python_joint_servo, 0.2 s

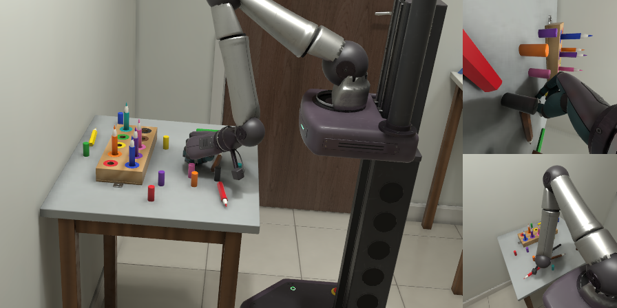R joints 6 65 25 130 44 -81 -68, 424 -28 13, 13 -71 -69, 99 17 1, 0, tips 15 36 124, 16 58 126, 6 43 74, -10 40 66, -21 39 60. Torso joints 701. Base. Camera 344 1515 790, -1 -90 -44, -100 -3 8
arm.servo_j([0.105, 1.141, 0.429, 2.267, 0.774, -1.416, -1.187])
arm.gripper.move(0.000)
arm.move_thumb(0.015, 0.036, 0.124)
arm.move_index(0.016, 0.058, 0.126)
arm.move_middle(0.006, 0.043, 0.074)
arm.move_ring(-0.010, 0.040, 0.066)
arm.move_little(-0.021, 0.039, 0.060)
torso.move(0.701)
base.move(0.000, 0.000, 0.000)

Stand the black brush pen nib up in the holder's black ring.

arm.servo_j([0.110, 1.118, 0.436, 2.277, 0.783, -1.404, -1.197])
arm.move_thumb(0.016, 0.046, 0.121)
arm.move_index(0.017, 0.048, 0.122)
arm.move_middle(0.006, 0.043, 0.071)
arm.move_ring(-0.010, 0.040, 0.063)
arm.move_little(-0.021, 0.039, 0.057)
